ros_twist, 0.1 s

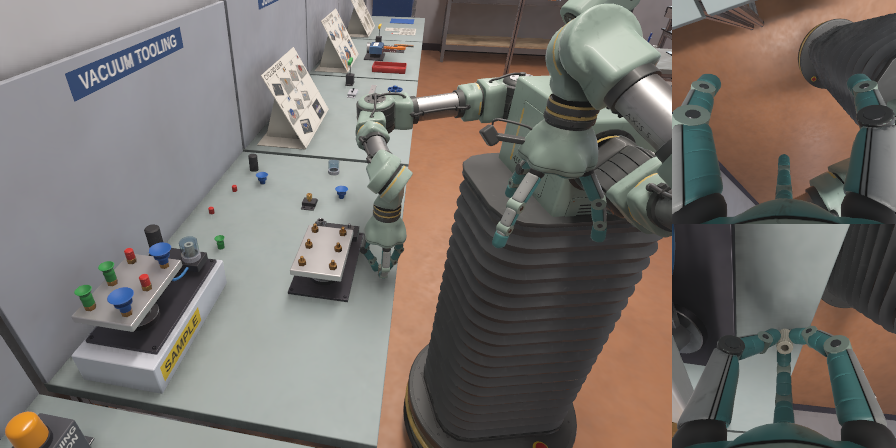R 426 61 34, 0 0 -100, -83 56 0, 13, tips 0 -13 146, 13 8 146, -13 7 146. L 268 326 346, 0 0 -100, 0 -100 0, 142, tips 0 82 147, 71 -41 147, -71 -41 147. Base. Camera 611 817 700, -8 -81 -57, -100 10 1

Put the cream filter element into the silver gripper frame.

right_twist: {linear: {x: 0.012, y: -0.027, z: 0.225}, angular: {x: 0.01, y: -0.02, z: 0.45}}
right_gripper: {position: 0.000}
right_thumb: {thumb_x: 0.000, thumb_y: 0.000, thumb_z: 0.000}
right_index: {index_x: 0.000, index_y: 0.000, index_z: 0.000}
right_middle: {middle_x: 0.000, middle_y: 0.000, middle_z: 0.000}
left_twist: {linear: {x: 0.000, y: 0.000, z: 0.000}, angular: {x: 0.00, y: 0.00, z: 0.00}}
left_gripper: {position: 0.142}
left_thumb: {thumb_x: 0.000, thumb_y: 0.000, thumb_z: 0.000}
left_index: {index_x: 0.000, index_y: 0.000, index_z: 0.000}
left_middle: {middle_x: 0.000, middle_y: 0.000, middle_z: 0.000}
cmd_vel: {linear: {x: 0.000, y: 0.000}, angular: {z: 0.00}}
